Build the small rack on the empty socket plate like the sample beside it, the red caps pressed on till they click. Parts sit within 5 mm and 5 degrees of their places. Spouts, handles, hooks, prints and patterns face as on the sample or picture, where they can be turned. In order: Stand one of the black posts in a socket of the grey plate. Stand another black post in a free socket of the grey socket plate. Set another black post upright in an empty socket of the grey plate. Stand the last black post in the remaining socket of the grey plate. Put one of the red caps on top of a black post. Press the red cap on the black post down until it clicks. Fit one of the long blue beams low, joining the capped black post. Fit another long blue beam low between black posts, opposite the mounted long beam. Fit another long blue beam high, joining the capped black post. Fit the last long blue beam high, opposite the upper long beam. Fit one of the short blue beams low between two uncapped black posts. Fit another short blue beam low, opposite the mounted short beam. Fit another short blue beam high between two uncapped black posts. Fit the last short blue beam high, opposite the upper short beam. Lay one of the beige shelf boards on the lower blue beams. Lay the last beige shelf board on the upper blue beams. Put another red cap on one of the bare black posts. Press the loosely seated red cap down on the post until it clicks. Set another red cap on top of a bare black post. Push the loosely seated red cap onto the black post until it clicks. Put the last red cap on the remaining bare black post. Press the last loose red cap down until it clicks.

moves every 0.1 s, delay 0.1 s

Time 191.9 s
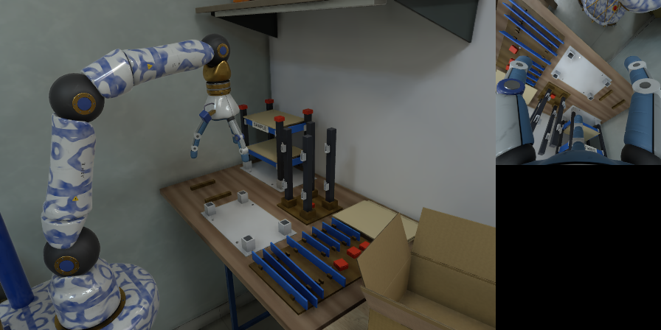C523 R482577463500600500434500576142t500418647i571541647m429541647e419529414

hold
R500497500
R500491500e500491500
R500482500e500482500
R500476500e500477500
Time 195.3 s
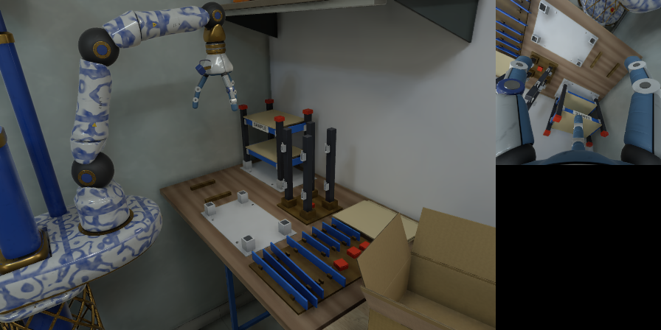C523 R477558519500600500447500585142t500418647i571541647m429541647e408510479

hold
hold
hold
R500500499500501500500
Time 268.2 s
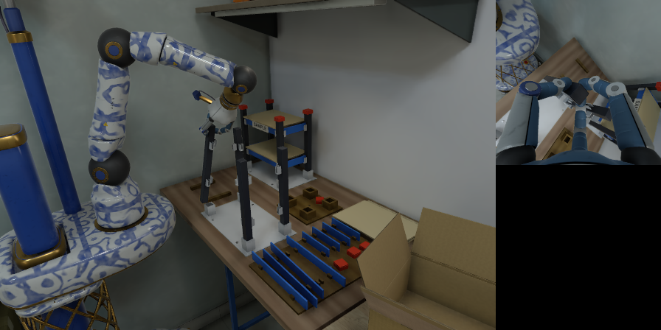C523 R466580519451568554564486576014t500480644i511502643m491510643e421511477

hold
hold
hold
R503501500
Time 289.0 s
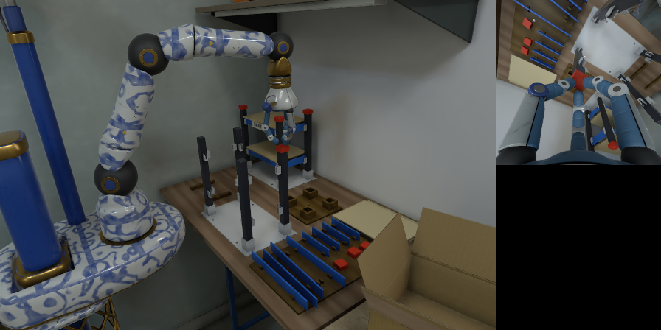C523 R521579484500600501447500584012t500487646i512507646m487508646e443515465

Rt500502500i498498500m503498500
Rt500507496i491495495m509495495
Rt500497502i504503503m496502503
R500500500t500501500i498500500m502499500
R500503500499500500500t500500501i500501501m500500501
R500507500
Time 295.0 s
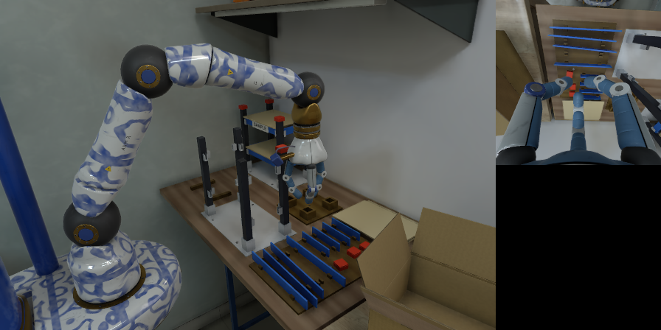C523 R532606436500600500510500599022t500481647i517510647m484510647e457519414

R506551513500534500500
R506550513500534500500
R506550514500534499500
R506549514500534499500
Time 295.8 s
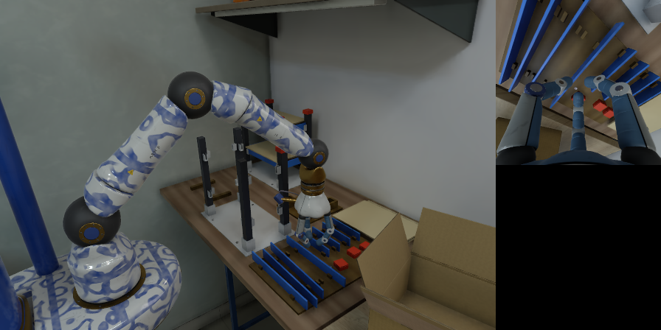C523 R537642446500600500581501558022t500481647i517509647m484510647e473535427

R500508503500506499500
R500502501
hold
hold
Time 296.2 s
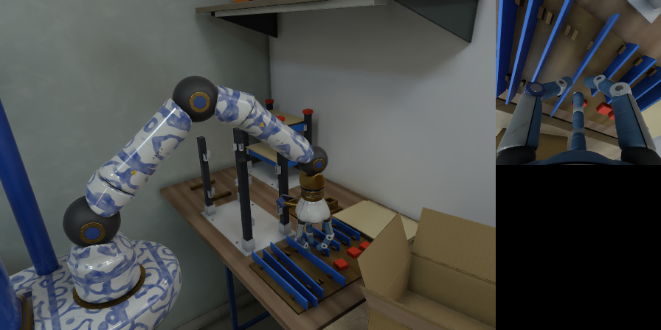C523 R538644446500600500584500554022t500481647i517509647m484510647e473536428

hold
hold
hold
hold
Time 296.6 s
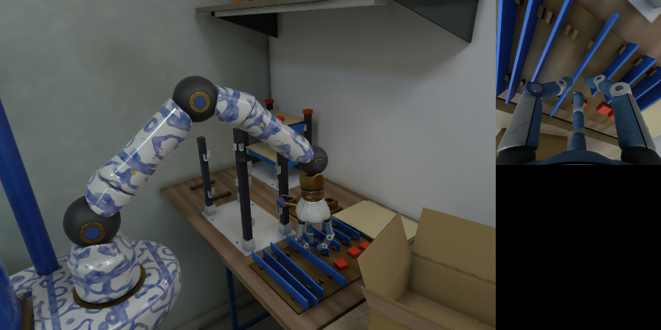C523 R538644446500600500584500554022t500481647i517509647m484510647e473536428

hold
hold
hold
hold
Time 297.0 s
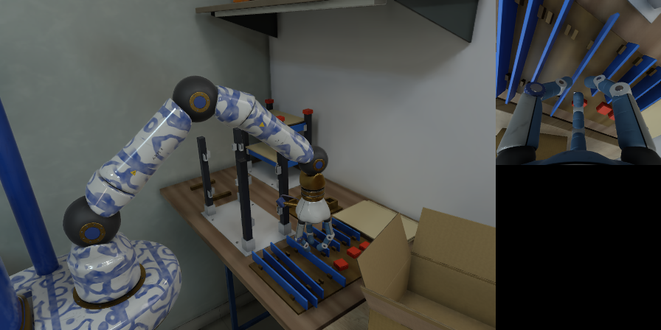C523 R538644446500600500584500554022t500481647i517509647m484510647e473536428

R499504500
R499508500
R498513500501501500500
R498517500
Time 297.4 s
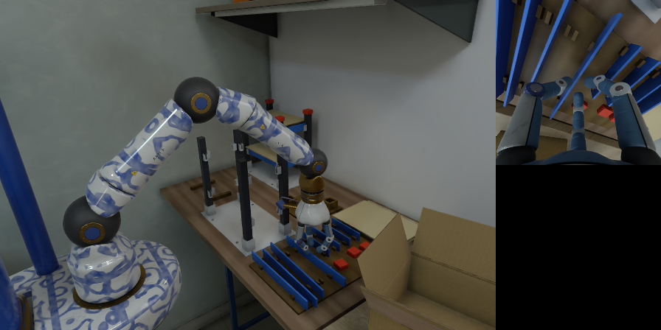C523 R537647446500600500584500554022t500481647i517509647m484510647e474537429

R498515500
R499511500
R499505500
hold
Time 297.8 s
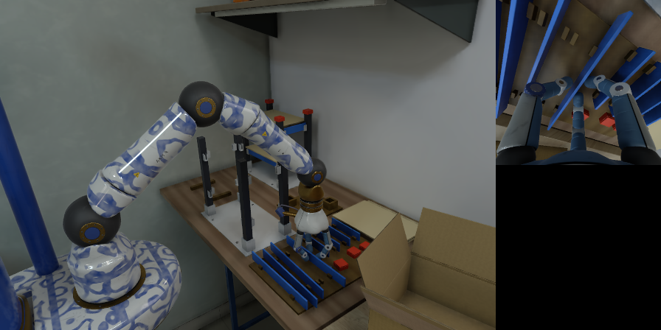C523 R537652446500600500585500553022t500481647i517509647m484510647e476539429

hold
Rt500504500i497499500m502498500
Rt500506500i495498500m504497500
Rt500506500i495497500m504497500
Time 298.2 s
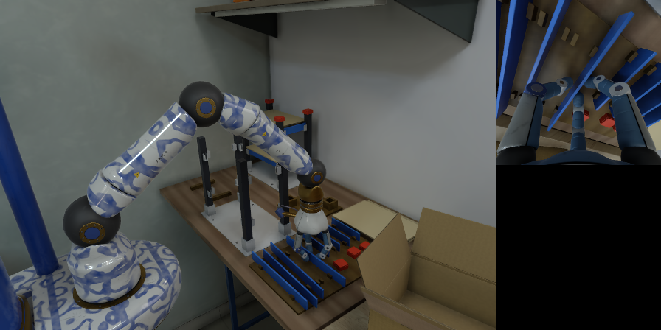C523 R537652446500600500585499553015t500486647i514508647m486508647e476539429

Rt500506500i495497500m505497500
Rt500506500i495497500m505498500
Rt500501500i495497500m503499500
Rt500500499i494496499m500500499
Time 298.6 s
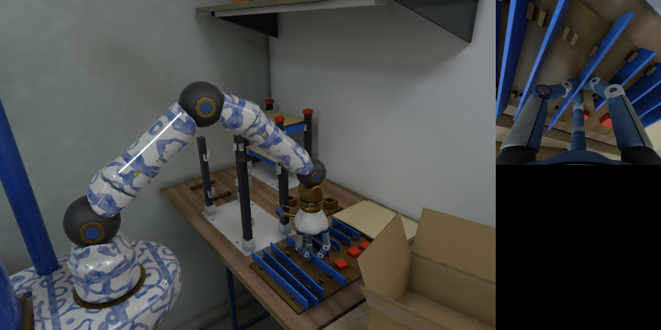C523 R537652446500600500585499553008t500489648i510507648m489507648e476539429

Ri494496499
Rt500507497i495497497m505496497
Rt500512495i490494493m512493494
Rt500516492i486490489m516490490
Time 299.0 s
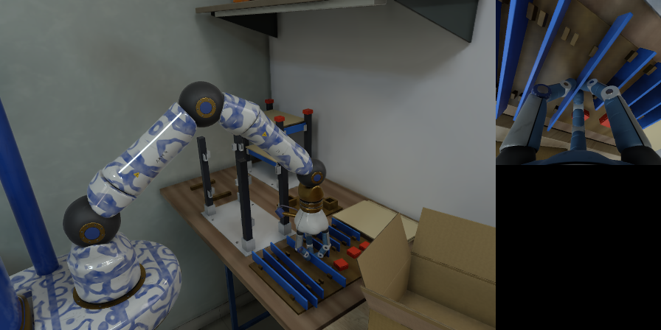C523 R537652446500600500585499553004t500489647i507506647m492506646e476539429

Rt500515492i485489489m515490491
hold
Ri487489490m513490492
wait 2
R500493500
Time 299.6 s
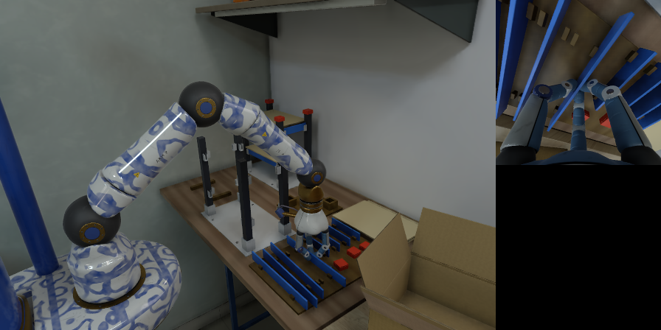C523 R537652446500600500585499553002t500490647i506505646m493505646e476539429

R500485500
R498473500i487488490m512489491
R495463501
R490450503i485490489m514491490
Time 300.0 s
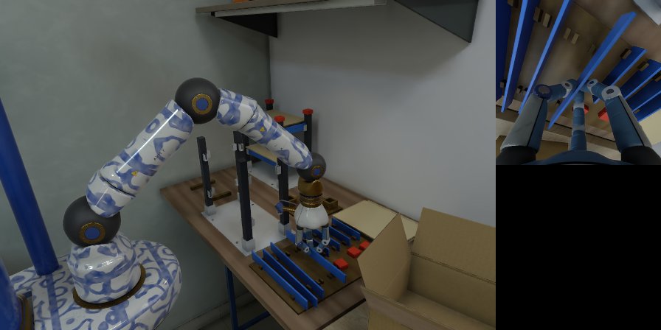C523 R536644446501600501585499553002t500490647i506505646m493505646e471534428

R486442505
R483439506
R481438508
R477440514
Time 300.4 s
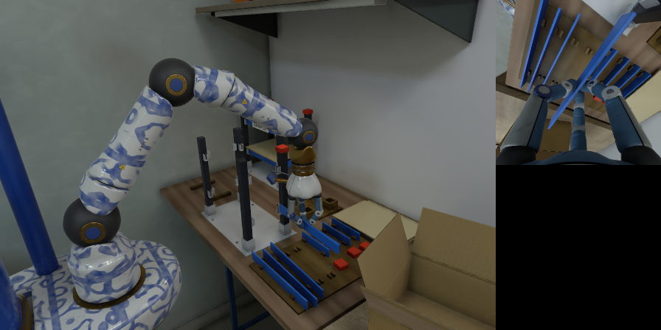C523 R530620449501600501585499553002t500490647i506505646m494505645e458522425

R473445523
R469453533
R466462542499500501500
R464473549
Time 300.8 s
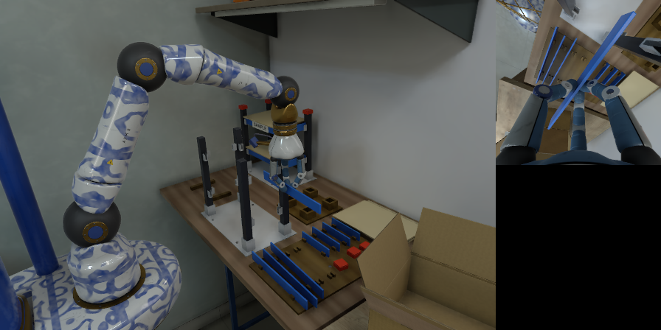C523 R516597462501600500585499553002t500490647i506505646m494505645e446516425

R464483553
R465495555
R468506556500500500500
R473520555500499500500
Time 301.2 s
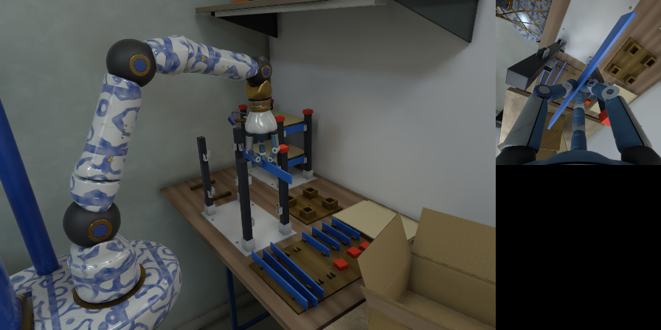C523 R504593482501600499585500553002t500490647i506505646m494505645e443517432

R480533551500499500500
R488545543499499499500
R494551537
R498550528500499499500
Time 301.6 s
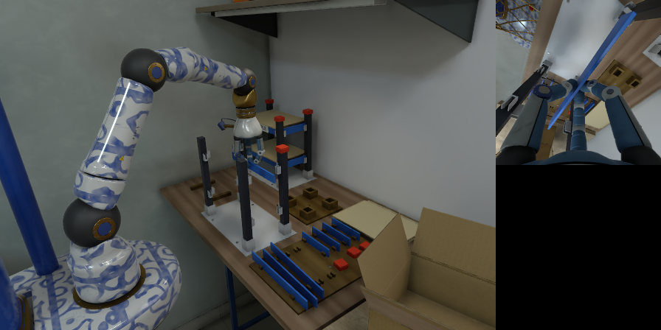C523 R496611505501600497584501554002t500490647i506505646m494505645e447525446

R502545520
R503533511500500499500
R503520506
R502508502
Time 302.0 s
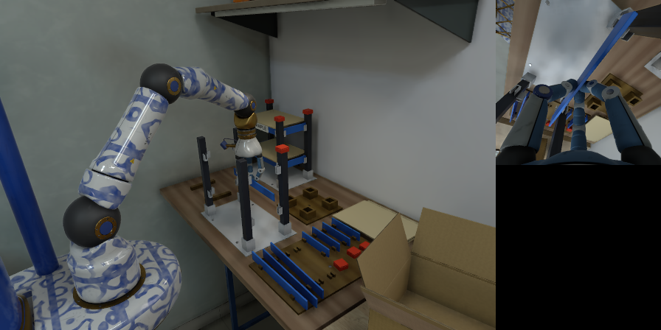C523 R497625511502600496584500555001t500490647i505505646m494505645e451532453

R501502501
hold
hold
hold
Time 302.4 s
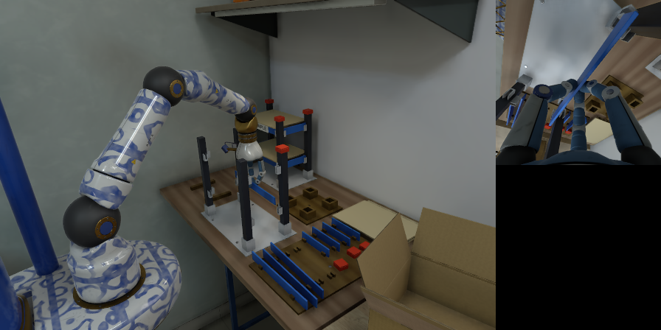C523 R497626511502600497584500555001t500490647i505505646m494505645e451533453

R503499503498497498500
R506498506496495497500
R508498504496497497500
R509499500498499498500
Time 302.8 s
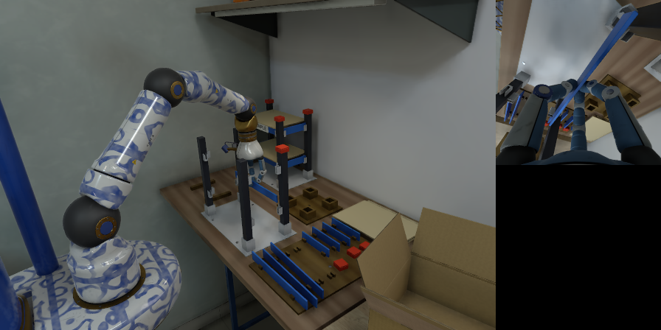C523 R499626513505600493581500558001t500490647i505505646m494505645e452535456

R508501501499502499500
R507503503499506499500
R505506504500505500500
R502508504500502500500
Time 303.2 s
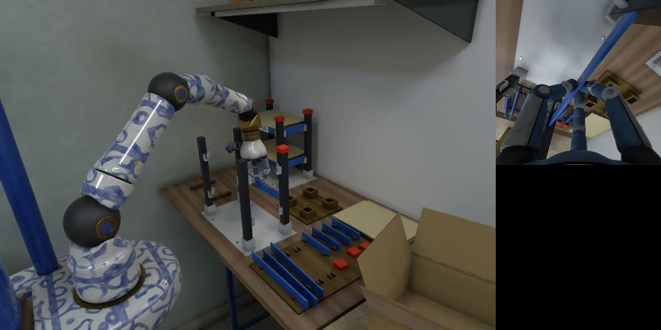C523 R503627514506599492584500554001t500490647i505505646m494505645e453538458

R501510502500501500500
R500510501
R500511500
R500510500
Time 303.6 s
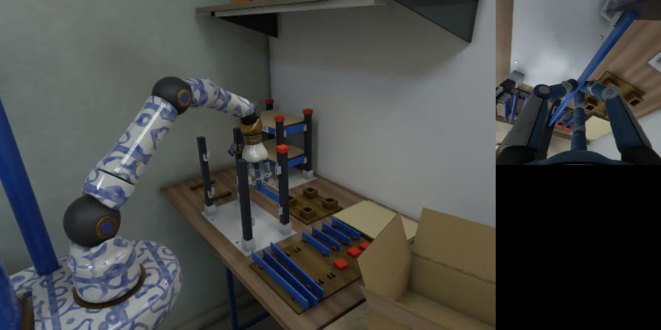C523 R503632514506599491585500553001t500490647i505505646m494505645e454540460

R500506500
hold
hold
Rt500511495i489492493m510493494
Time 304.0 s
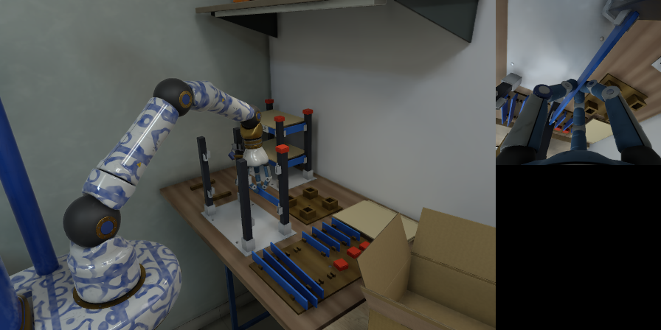C523 R503633514506599491585500553001t500490647i505505646m494505645e454541460

Rt500504498i496497498m503497498
R500500500t500499500i501500500m499500500
Ri501501500m499501500
Rt500499499i502501499m499501499
Rt500498499m498501499
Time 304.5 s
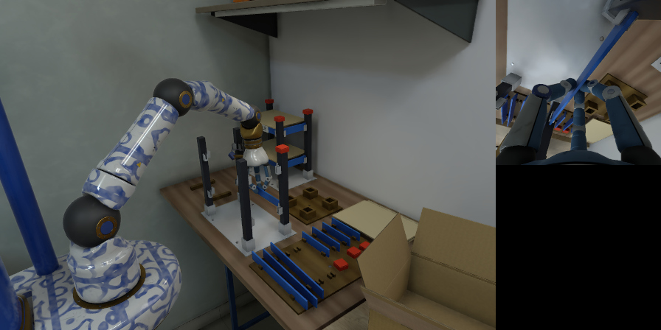C523 R503633514506599491585500553006t500488647i507507646m493507645e454541460

Rt500495499i505502500m495502500
Rt500495500i506502501m494502501
Rt500497500i506502501m495501502
Rm496501501
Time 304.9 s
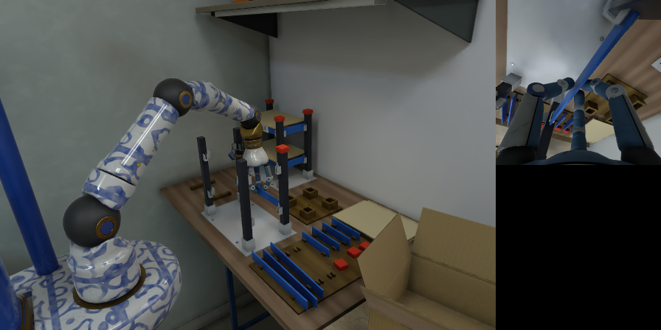C523 R503633514506599491585500553015t500483647i512508646m488508645e454541460

hold
Ri501500500
R500500499
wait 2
R500498500
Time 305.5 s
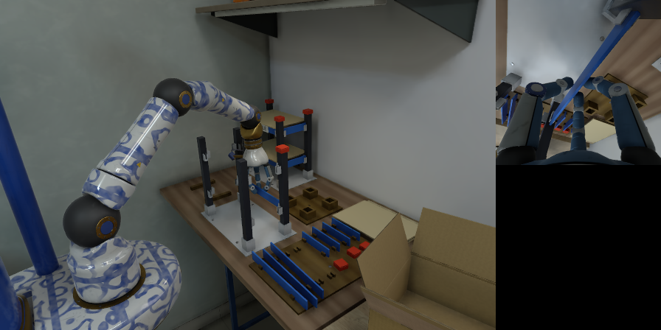C523 R503633514506599491585500553019t500483646i514509646m485509646e454541460

R500495500
R499485499
R499473496
R497462489m500499500
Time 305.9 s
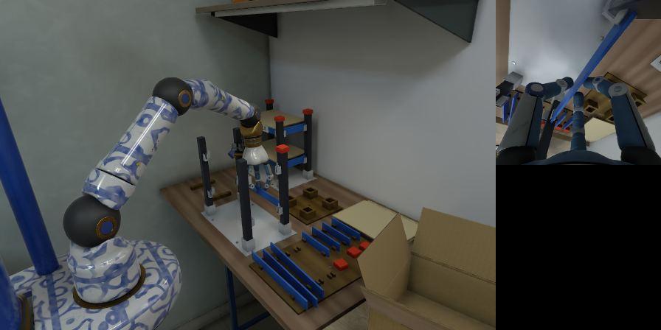C523 R503629514506599492585500553019t500483646i515509646m485509646e453538458

R495454481
R492447475
R493444471
R498446465500501501500
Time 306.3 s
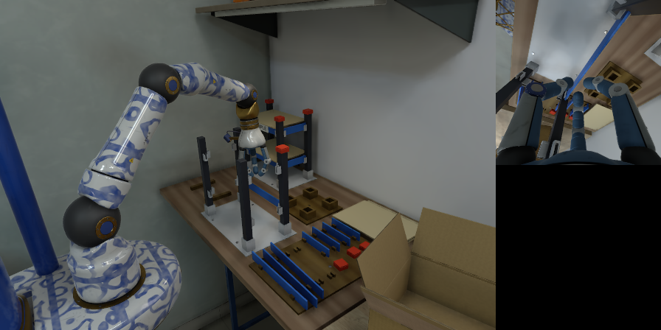C523 R500609506506599492585499553019t500482646i515509646m485508646e447526447

R504452458
R511464450501501502500
R518476444501501502500
R525488441501502502500
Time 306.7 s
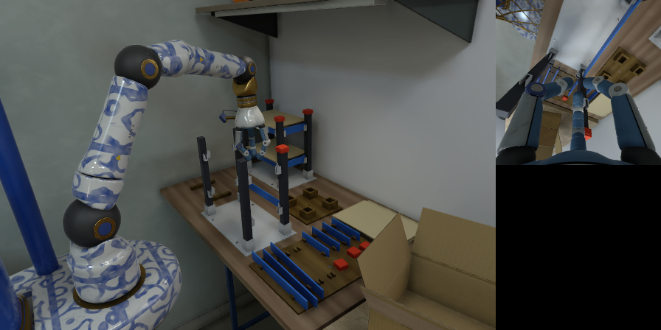C523 R502591487505600494585499552019t500482646i515509646m485508646e442517433

R529498441502502502500
R529511444502501502500
R527522447501501501500
R524535453501501501500
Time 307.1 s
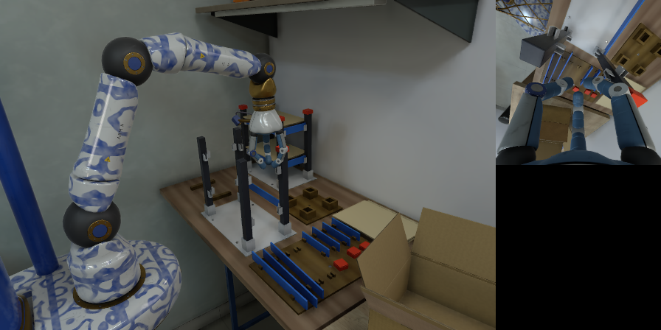C523 R515594460502600498586499550019t500482646i515509646m485508646e444515424

R520545459501501501500
R515552467501501501500
R511557473501501500500
R508559479501501500500
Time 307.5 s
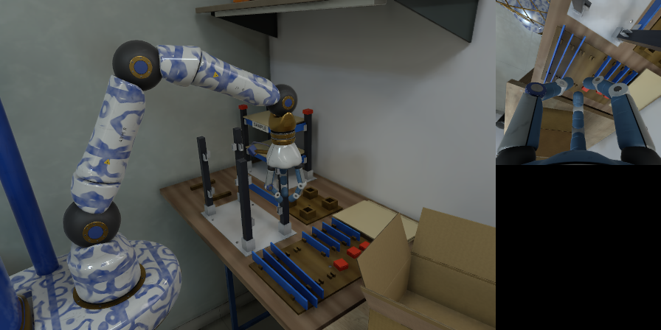C523 R521612446500600499587500549019t500482646i515509646m485508646e452518423

R506559484
R504554489
R502546492
R500532495
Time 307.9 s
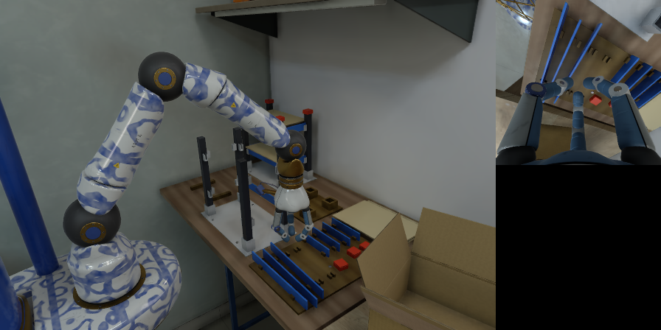C523 R523637440500600500587500549019t500482646i515509646m485508646e463525424

R500519497501500500500
R500508498
R500502499
hold
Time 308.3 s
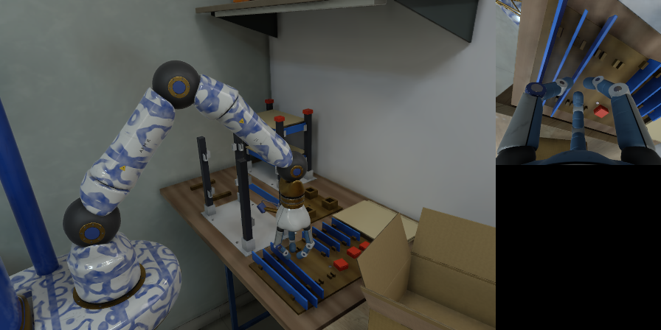C523 R523644438500600501587500549019t500482646i515509646m485508646e465527424

hold
hold
R500504500
R499509500
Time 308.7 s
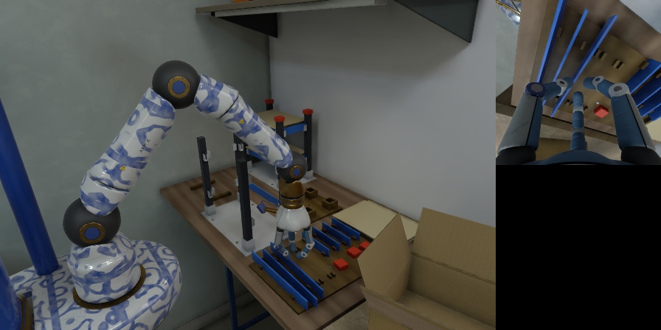C523 R523645439500600501587500549019t500482646i515509646m485508646e466527425

R499514500
R499517500500500499500
R498516500
R499511500
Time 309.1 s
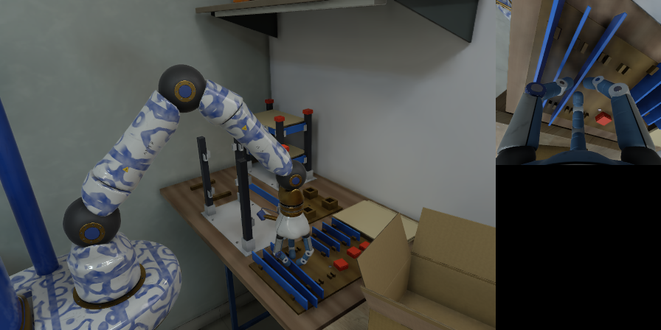C523 R523652439501600501587499549019t500482646i515509646m485508646e468530426

R499506500
hold
hold
Rt500502500i498498500m502499500
